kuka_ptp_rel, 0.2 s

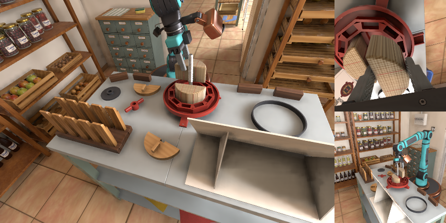R joints 8 -5 106 15 75 -75, 623 -27 164, 12 24 -96, -89 46 0, 52. Camera 1179 -124 508, -68 0 -74, 11 99 -10

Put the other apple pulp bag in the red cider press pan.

PTP_REL {A1 0.01, A2 0.65, A3 0.29, A4 0.17, A5 -0.71, A6 -1.09}
GRIP(41.8)
